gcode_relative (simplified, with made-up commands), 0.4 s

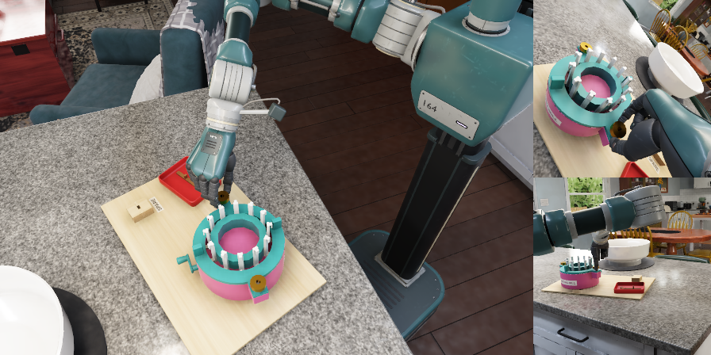R 551 -164 108, 2 6 -100, 89 46 5, 14, tips 16 27 125, 15 68 126, 6 44 74, -10 40 66, -22 39 59. Base. Camera 785 282 721, -41 -52 -75, -78 62 -1

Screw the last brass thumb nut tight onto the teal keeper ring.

G91 G1 X-1.0 Y0.1 Z-0.5 A0.1 B1.7 C-23.4 S0.0
M100 (thumb) 1.0 15.0 -4.7
M100 (index) 2.1 -13.6 -3.7
M100 (middle) 0.1 0.6 -2.4
M100 (ring) 0.0 0.1 -3.0
M100 (little) 0.8 1.0 -3.0
